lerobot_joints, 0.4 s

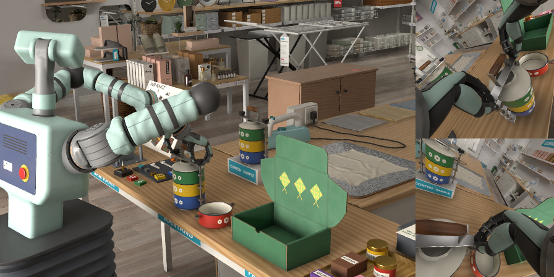R joints 113 63 -101 123 -145 99 -74, 502 -174 186, 15 15 -98, 71 -71 0, 19, tips 12 23 104, 18 55 105, 3 55 105. L joints 112 44 -98 96 104 -39 51, 527 -34 186, -14 -15 -98, -76 65 0, 18, tips 14 -24 104, 17 -54 105, 3 -54 105. Torso joints 221. Base. Camera -775 -1477 812, 68 67 -29, 69 -72 -4
{"right_j1.pos": 113.1, "right_j2.pos": 63.0, "right_j3.pos": -101.2, "right_j4.pos": 123.1, "right_j5.pos": -145.3, "right_j6.pos": 98.9, "right_j7.pos": -73.7, "right_grip.pos": 24, "right_thumb_x.pos": 12.1, "right_thumb_y.pos": 22.9, "right_thumb_z.pos": 104.3, "right_index_x.pos": 18.4, "right_index_y.pos": 54.6, "right_index_z.pos": 104.9, "right_middle_x.pos": 3.0, "right_middle_y.pos": 54.5, "right_middle_z.pos": 105.2, "left_j1.pos": 111.6, "left_j2.pos": 44.4, "left_j3.pos": -98.3, "left_j4.pos": 95.6, "left_j5.pos": 103.6, "left_j6.pos": -39.3, "left_j7.pos": 51.1, "left_grip.pos": 22, "left_thumb_x.pos": 14.0, "left_thumb_y.pos": -23.6, "left_thumb_z.pos": 103.9, "left_index_x.pos": 17.4, "left_index_y.pos": -53.9, "left_index_z.pos": 104.6, "left_middle_x.pos": 3.0, "left_middle_y.pos": -54.5, "left_middle_z.pos": 105.0, "t1.pos": 220.8, "forward.pos": 0.0, "left.pos": 0.0, "turn_left.pos": 0.0}

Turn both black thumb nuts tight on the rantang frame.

{"right_j1.pos": 114.3, "right_j2.pos": 59.2, "right_j3.pos": -101.8, "right_j4.pos": 120.1, "right_j5.pos": -144.3, "right_j6.pos": 106.2, "right_j7.pos": -68.2, "right_grip.pos": 25, "right_thumb_x.pos": 12.8, "right_thumb_y.pos": 21.5, "right_thumb_z.pos": 104.2, "right_index_x.pos": 18.4, "right_index_y.pos": 55.5, "right_index_z.pos": 104.9, "right_middle_x.pos": 3.0, "right_middle_y.pos": 55.6, "right_middle_z.pos": 105.1, "left_j1.pos": 105.6, "left_j2.pos": 44.0, "left_j3.pos": -91.1, "left_j4.pos": 90.6, "left_j5.pos": 116.3, "left_j6.pos": -44.1, "left_j7.pos": 28.9, "left_grip.pos": 24, "left_thumb_x.pos": 14.0, "left_thumb_y.pos": -22.3, "left_thumb_z.pos": 104.0, "left_index_x.pos": 17.4, "left_index_y.pos": -55.0, "left_index_z.pos": 104.6, "left_middle_x.pos": 3.0, "left_middle_y.pos": -55.5, "left_middle_z.pos": 105.1, "t1.pos": 220.9, "forward.pos": 0.1, "left.pos": 0.1, "turn_left.pos": 0.0}
